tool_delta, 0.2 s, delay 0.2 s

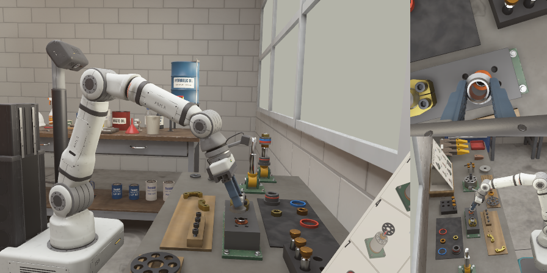R 95 277 826, 41 91 -9, -23 0 -97, 29. Base. Camera 397, 0 13 99, 100 -2 0

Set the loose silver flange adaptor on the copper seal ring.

R504504516500501500490 B500500500
